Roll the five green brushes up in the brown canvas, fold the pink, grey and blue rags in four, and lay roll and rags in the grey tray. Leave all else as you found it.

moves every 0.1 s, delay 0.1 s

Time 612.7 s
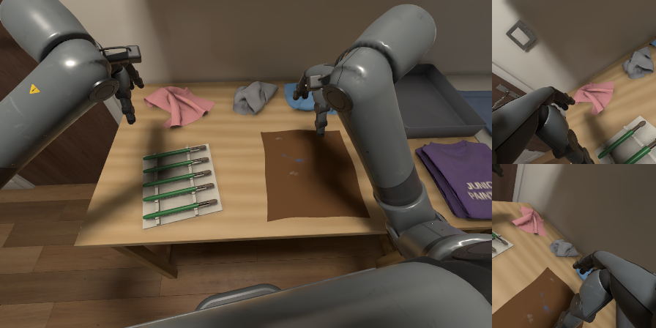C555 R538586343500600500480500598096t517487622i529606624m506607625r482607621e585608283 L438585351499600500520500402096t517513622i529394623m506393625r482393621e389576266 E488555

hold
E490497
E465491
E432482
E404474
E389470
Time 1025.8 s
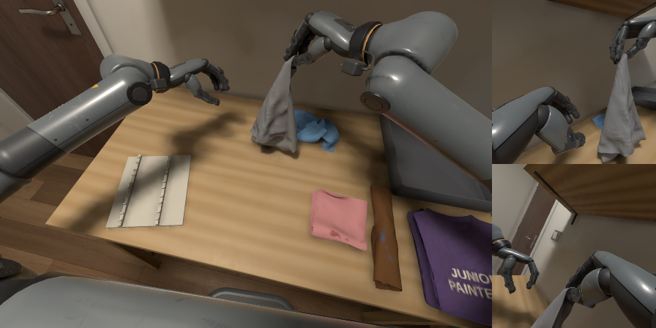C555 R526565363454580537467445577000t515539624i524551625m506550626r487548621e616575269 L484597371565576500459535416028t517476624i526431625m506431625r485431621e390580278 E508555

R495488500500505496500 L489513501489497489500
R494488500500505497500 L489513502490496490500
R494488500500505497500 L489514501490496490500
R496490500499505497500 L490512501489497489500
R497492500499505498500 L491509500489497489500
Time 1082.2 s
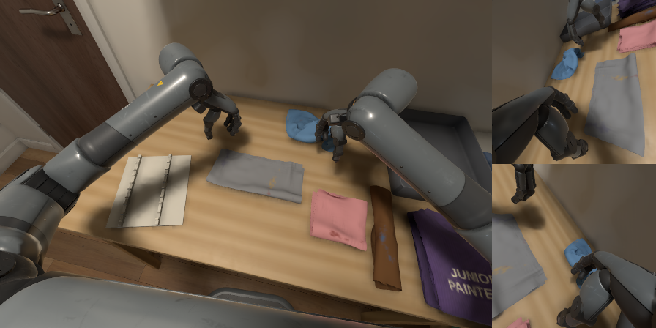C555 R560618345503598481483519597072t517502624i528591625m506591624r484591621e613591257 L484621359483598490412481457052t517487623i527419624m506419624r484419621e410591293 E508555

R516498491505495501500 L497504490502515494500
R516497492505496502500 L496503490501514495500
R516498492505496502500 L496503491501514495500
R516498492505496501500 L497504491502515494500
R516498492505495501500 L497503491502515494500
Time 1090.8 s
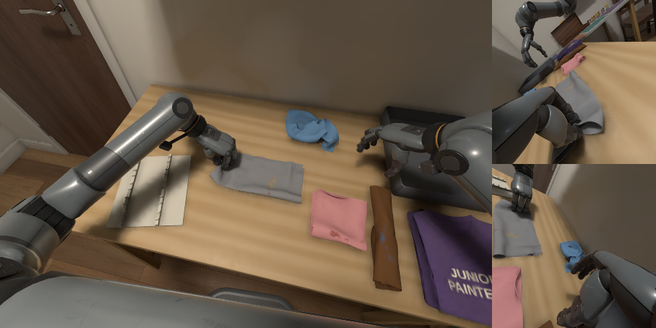C555 R584616333499600502457497590072t517502624i528591625m506591624r483591621e624583226 L485641346508600498403508524000t516464624i524451625m506451625r487452621e409599284 E508555

L500491500
L501492500
L503491499
L505489498
L506487498500500501500
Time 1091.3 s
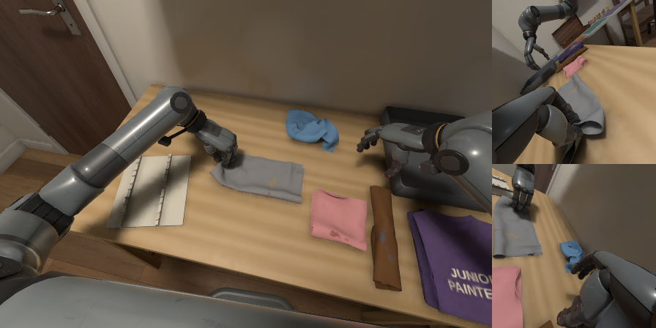C555 R584616333499600502457497590072t517502624i528591625m506591624r484591621e624583226 L487636345508600498403508524000t516464624i524451625m506451625r487452621e409598285 E508555

L507487498
L507488499
L506489499
L504493499
hold
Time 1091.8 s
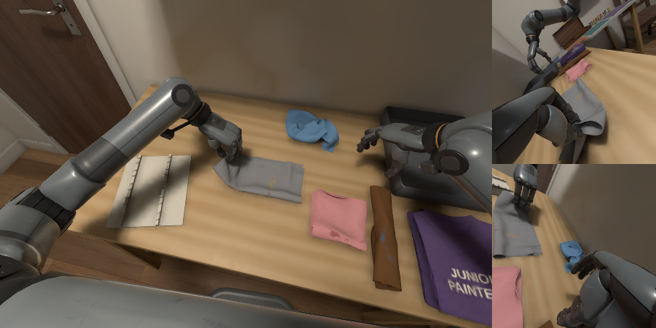C555 R584616333499600502457497590072t517502624i528591625m506591624r484591621e624583226 L490630345507600498403507524000t516464624i524451625m506451625r487452621e409597287 E508555

hold
hold
hold
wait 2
L496504501500500499500
L493508502499500498500
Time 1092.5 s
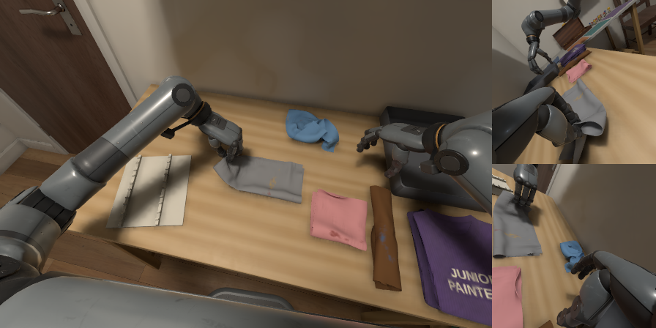C555 R584616333499600502457497590072t517502624i528591625m506591624r483591621e624583226 L489631345507600498403508524000t516464624i524451625m506451625r487452621e409597287 E508555

L491509502499500497500
L491508501500500497500
L491508502500500497500
L492509502499500497500
L492509502
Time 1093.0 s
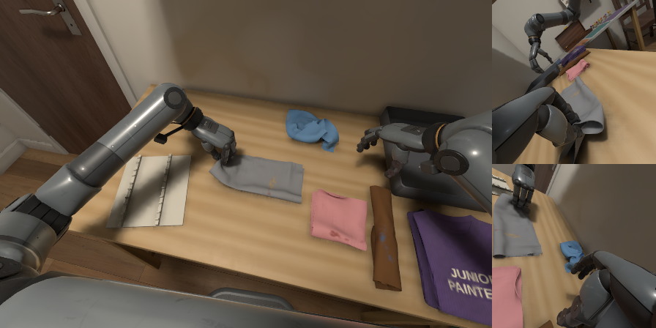C555 R584616333499600503457497590072t517502624i528591625m506591624r484591621e624583226 L485635346513599496404514524000t516464624i524451625m506451625r487452621e408598284 E508555

L492508502
L492508501
L493507501
L496504501
hold
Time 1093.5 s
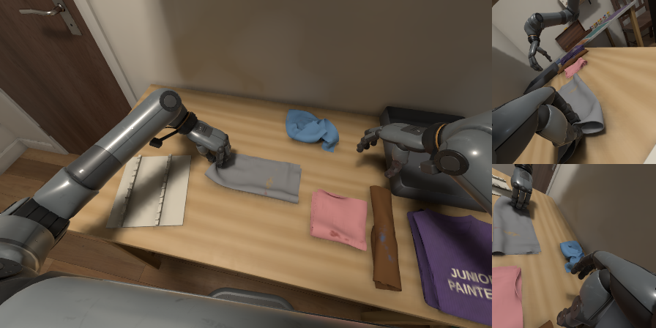C555 R584616333499600503457497590072t517502624i528591625m506591624r484591621e624583226 L481639347513599496404514524000t516464624i524451625m506451625r487452621e407599283 E508555

L500500500
hold
Lt502484495i499508497
L500499500500500501500t501494498i500499500m500495500r499491501
L500498500501500502500t501512500i502480502m500480501r498476502
L500498500501500502500t501525500i503468501m500469502r497470500
L500498500500500502500t501527500i503470499m500471499
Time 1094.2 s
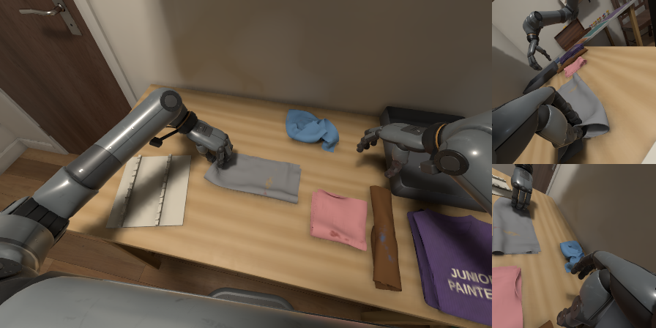C555 R584616333499600502457497590072t517502624i528591625m506591624r484591621e624583226 L481639347511599497404512524023t517473624i525435627m506434626r486432623e407598283 E508555

L500497500500500502500t500517499m500483498r499490498
L501497499501500502500i501492499m500493498r499492499
L501498499501500502500
L501499500501500502500t500501500m500499500
L501499500500500503500
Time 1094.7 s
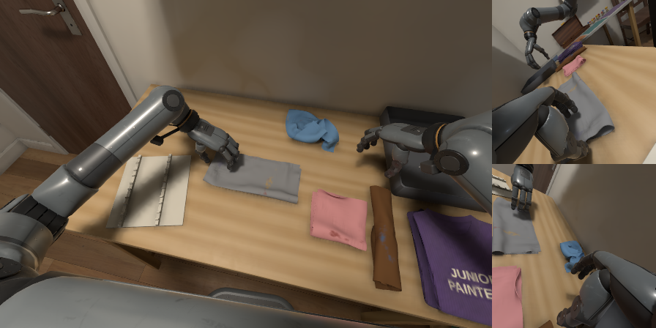C555 R584616333499600503457497590072t517502624i528591625m506591624r483591621e624583226 L481638347507600498403508524058t517490623i527416625m506416624r484417621e407597284 E508555

L502500500
L502500500501500502500
L502500499
L502500499
hold
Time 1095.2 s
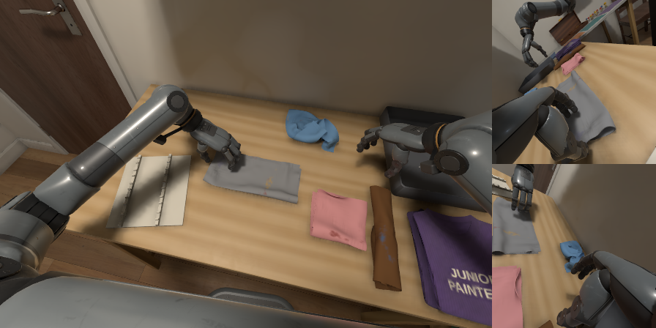C555 R584616333499600503457497590072t517502624i528591625m506591624r483591621e624583226 L482638347504600499403504524058t517491623i527416625m506416624r484416621e407597285 E508555

L501499500
L501499500
hold
hold
hold
L498504500
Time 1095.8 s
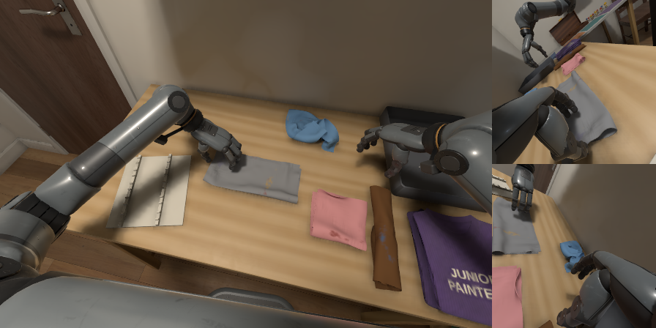C555 R584616333499600502457497590072t517502624i528591625m506591624r484591621e624583226 L483637347504600499403504524058t517491623i527416625m506416624r484416621e408597285 E508555

L496507500
L496509500
L498509501
L500506500
hold
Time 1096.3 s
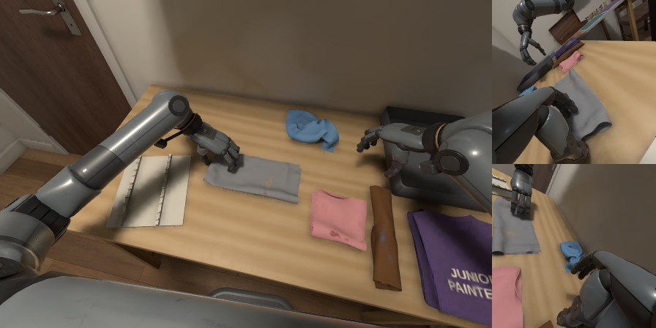C555 R584616333499600502457497590072t517502624i528591625m506591624r483591621e624583226 L482642347504600499403504524058t517491623i527416625m506416624r484416621e408598284 E508555

hold
hold
L500501500
L500502500
hold
hold
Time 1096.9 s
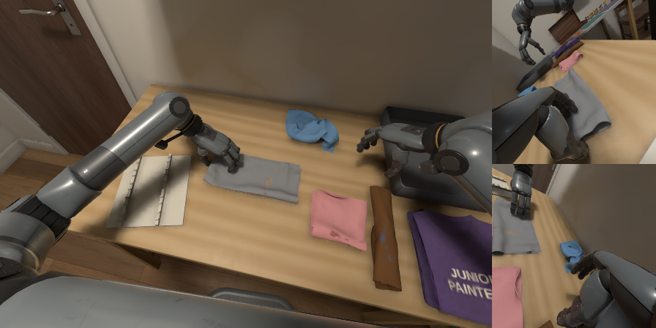C555 R584616333499600502457497590072t517502624i528591625m506591624r484591621e624583226 L482642347504600499403504524058t517491623i527416625m506416624r484416621e408598284 E508555

L500500500
hold
hold
L500501500
L500502500
hold
hold
L500503500
L500504500
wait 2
L500504500t500496500i500502500m500503500r500503500
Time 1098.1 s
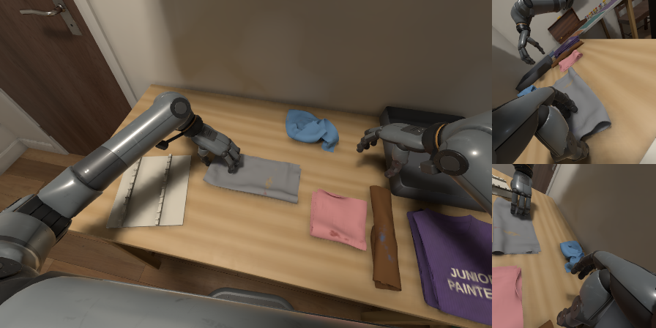C555 R584616333499600503457497590072t517502624i528591625m506591624r483591621e624583227 L482643347504600499403504524058t517491623i527416625m506416624r484416621e408598284 E508555

Lt500494500i500504500m500505500r500505500
L501504499i500504500m500505500
L502504499i500505500m500505500r500505500
Li500505500m500505500r500505500
L503504499499500499500i500505500m500505500r500505500
Lt500499500i499506500m500505500r500505500
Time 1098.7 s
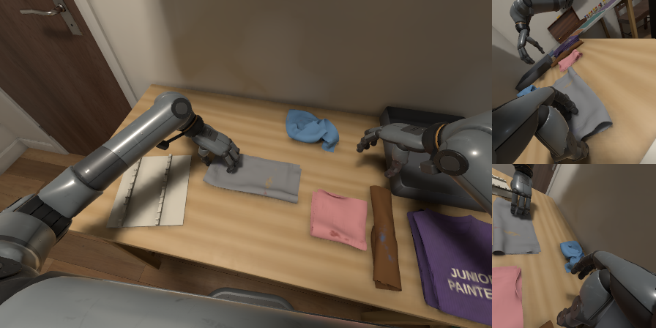C555 R584616333499600503457497590072t517502624i528591625m506591624r483591621e624583227 L482643347503600499403503524051t517491623i526423625m506424624r485424621e408598285 E508555

L503504499i499506500m500505500r500505500
R501500500 L503504499t500498500i499506500m500505500r500505500
Li499506499m500505500r500505500
R499500501 Li499507499m500505500r500505500
L502504500m500505500r500505500
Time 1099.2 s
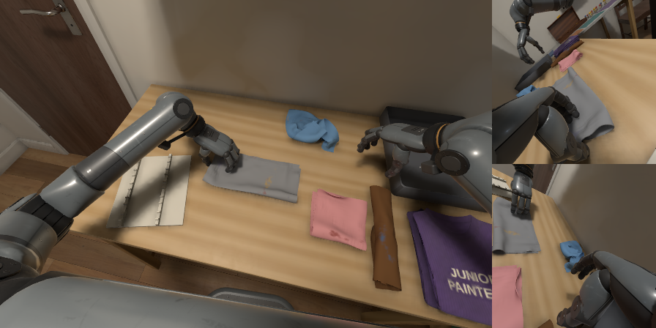C555 R585616333499600503457497590072t517502624i528591625m506591624r484591621e624583227 L483643347503600499403503524046t517493623i525431625m506432625r485431621e408598285 E508555

Lt500496500i500504500m500505500r500505500
L502504499i500503500m500505500r500505500
L502504499i500503500m500505500r500505500
L502504499i500504500m500505500r500505500
Lm500505500r500505500
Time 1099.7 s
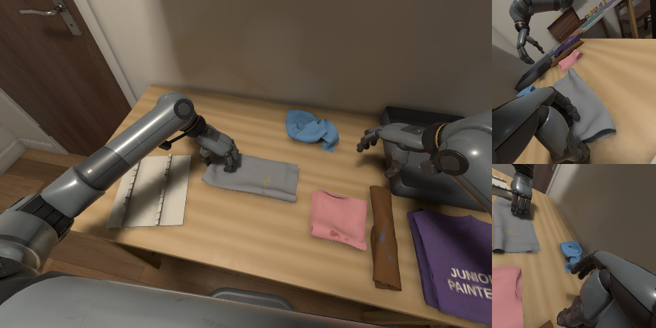C555 R584616333499600503457497590072t517502624i528591625m506591624r483591621e624583227 L483643347503600499403503524040t517494623i525438624m506439625r486439621e409598285 E508555

Li500504501m500505500r500505500
Li500504500m500505500r500506500
Li500505500m500505500r501506500
L500504500i499506500m500505500r501506500
Lm500505500r501506500
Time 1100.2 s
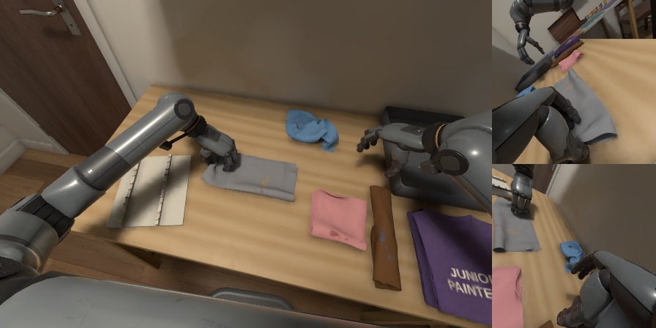C555 R584616333499600503457497590072t517502624i528591625m506591624r483591621e624583227 L484643346503600499403504524032t516493623i524444625m506446625r487447621e409599285 E508555

Li499506500m500505500
Lt500492501i500505499m500503500
L499504500t501484500i500505498m500502499
Lt501476498i499508497m500504498
Lt502471496i499511496m500507497
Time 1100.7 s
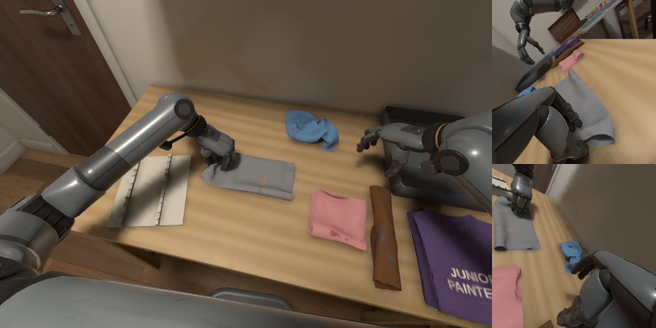C555 R584616333499600503457497590072t517502624i528591625m506591624r484591621e624583227 L484642347503600499403503524019t516487624i524452624m506451624r487453621e409598285 E508555

Lt502477495i499510496
Lt502485496
Lt502485496
hold
Lm500502499
Lt502485496
L501500499
L501497499
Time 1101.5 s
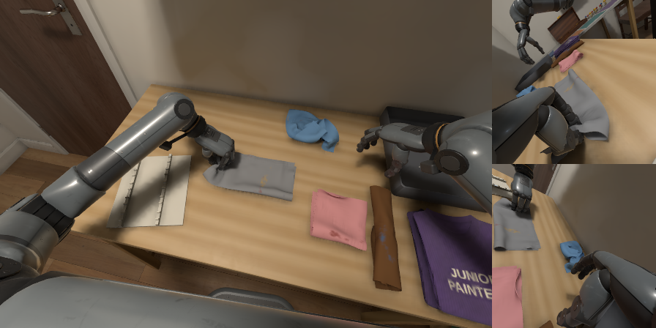C555 R584616333499600503457497590072t517502624i528591625m506591624r484591621e624583226 L484643346503600499403504524000t517471622i523456623m506456623r487453621e409599285 E508555

L500494500
L500492500500500499500
L500492500
L500493500
L501492500
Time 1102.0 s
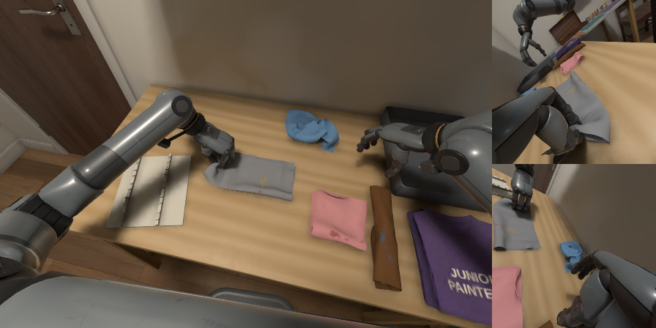C555 R584616333499600503457497590072t517502624i528591625m506591624r483591621e624583226 L484639346505600499403505524000t517471622i523456623m506456623r487453621e408598285 E508555

L503490499
L504489499
L505489499
L505489499
L505489499
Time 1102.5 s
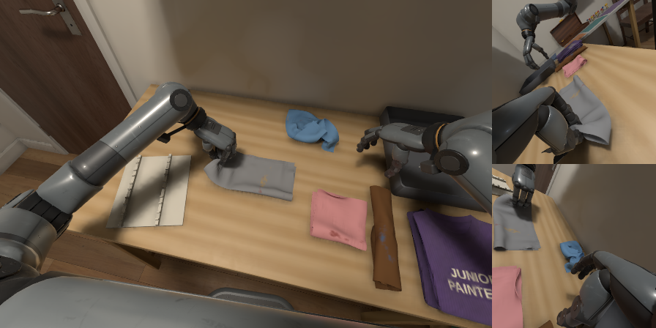C555 R584616333499600502457497590072t517502624i528591625m506591624r484591621e624583226 L486634346504600498403505524000t517471622i523456623m506456623r487453621e408597286 E508555

L503492499
hold
hold
hold
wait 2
L506495499500500501500
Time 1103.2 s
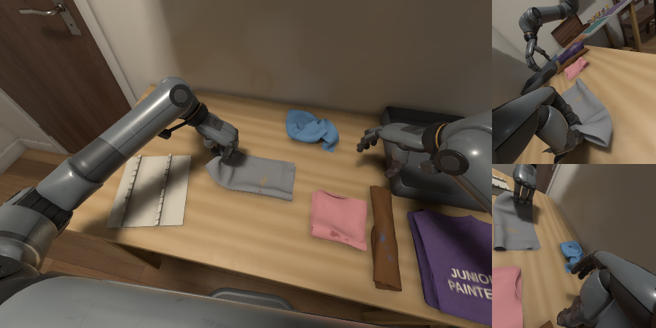C555 R584616333499600502457497590072t517502624i528591625m506591624r483591621e624583226 L487631345505600498403505524000t517471622i523456623m506456623r487453621e409596287 E508555

L512489498501500503500
L514486497501500504500
L514486497501500503500
L514487497501500503500
L513487497501500504500
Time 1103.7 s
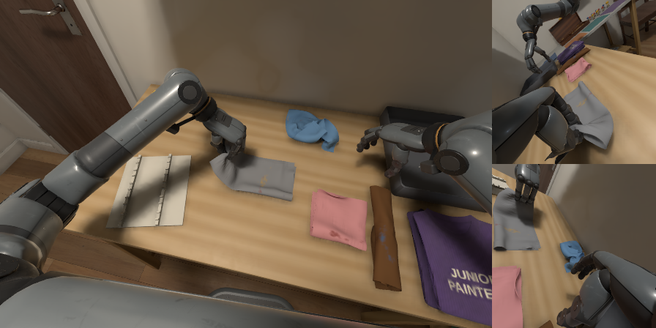C555 R584616333499600502457497590072t517502624i528591625m506591624r484591621e624583226 L493625344499600500403499524000t517471622i523456623m506456623r487453621e412594292 E508555

L514491497501500506500
L516496497502499508500
L517498497502499509500
L517497496502499509500
L516498496502499508500
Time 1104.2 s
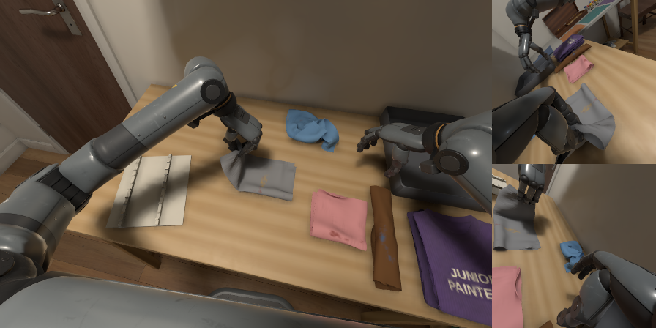C555 R584616333499600502457497590072t517502624i528591625m506591624r483591621e624583226 L501622343485599503404485523000t517471622i523456623m506456623r487453621e419592299 E508555

L516499496502500508500
L517502497502499509500
L518506496503499510500t501485496
L518508496503499511500
L518508496502499510500
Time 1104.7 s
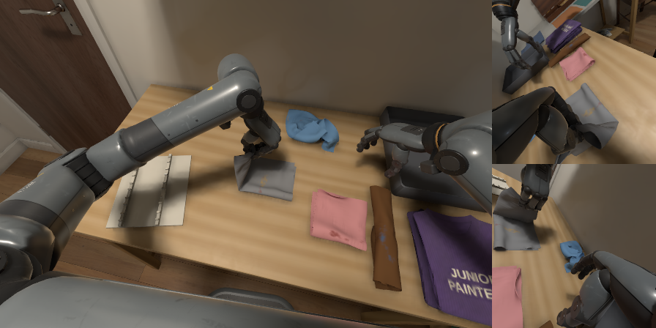C555 R584616333499600502457497590072t517502624i528591625m506591624r484591621e624583226 L510623341468594507408467520000t517471622i523455623m506456623r487453621e429589306 E508555

L518508496502498510500
L518509496502498510500
L516509496502498510500
L513510497502498509500
L512511498502497509500
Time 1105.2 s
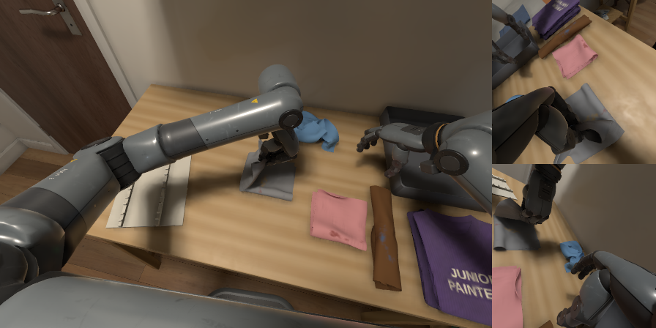C555 R584616333499600502457497590072t517502624i528591625m506591624r484591621e624583226 L518628339450586508415449515000t517470622i523455623m506456623r487453621e443587310 E508555

L512511497501497508500
L513510497501497508500
L512510498502498508500
L507506499501499505500
hold
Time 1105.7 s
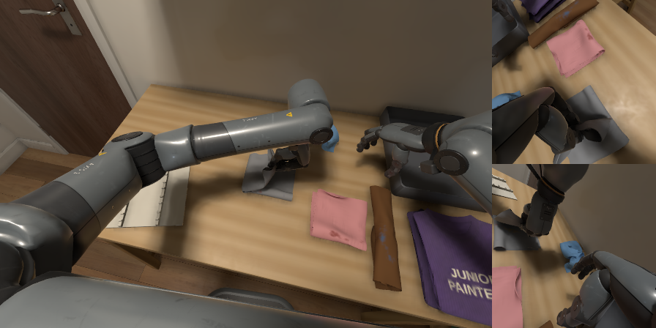C555 R584616333499600502457497590072t517502624i528591625m506591624r484591621e624583226 L524633338436577507424436510000t517470622i523455623m506456623r487453621e454585311 E508555

hold
hold
hold
L504502499501499504500
L508504498501498509500
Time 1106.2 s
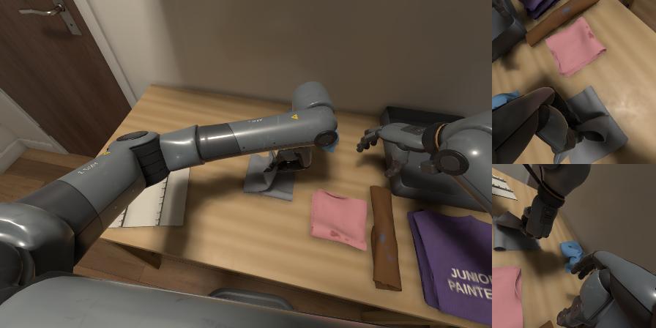C555 R584616333499600502457497590072t517502624i528591625m506591624r483591621e624583226 L524633338435576507424435509000t517470622i523455623m506456623r487453621e456585311 E508555

L509505497501498510500e524488504
L509505498501498510500e522483505
L507504498501498510500e523482504
L506504498501498509500e523484502
L506504498501498508500e522484501
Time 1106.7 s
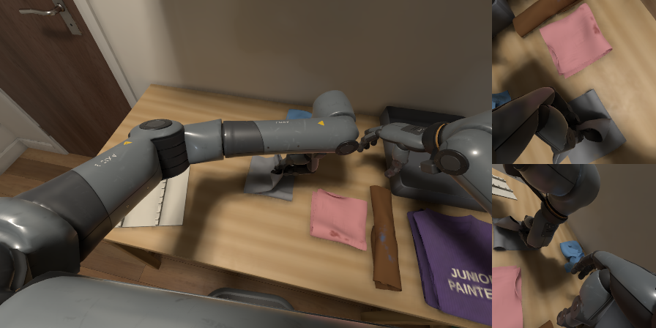C555 R584616333499600502457497590072t517502624i528591625m506591624r484591621e624583226 L528635337422562505438421505000t517470622i523455623m506456623r487453621e469577313 E508555

L506504499500498508500e522484499
L504502500500499505500
hold
hold
hold
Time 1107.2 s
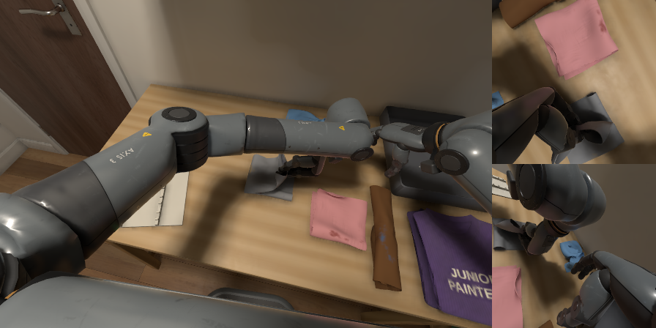C555 R584615333498600502457497590072t517502624i528591625m506591624r484591621e624583226 L530636337416554504446416503000t517470622i523455623m506456623r487453621e475573312 E508555

hold
hold
hold
L500499499t502487496i499506497m500501499r500499500
L501499499t501492499i500497500m500494501r499493500e500495501
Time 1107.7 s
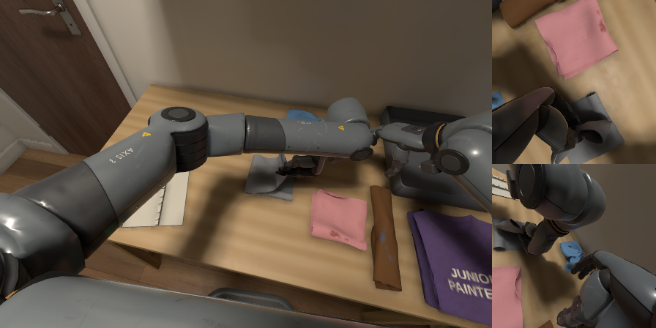C555 R584615333499600502457497590072t517502624i528591625m506591624r483591621e624583226 L530636337416554504446416503000t517470622i523455623m506455623r487452621e475573313 E508555

L502499500t500498501i501487502m500489501r499489501e503491502
L502498500t500502501i502483501m500486501r499486500e503492502
L502499499t500504501i502484500m500488500e503495501
L503499499i501491500m500490501r499493499e503498499
L504499499i500497501
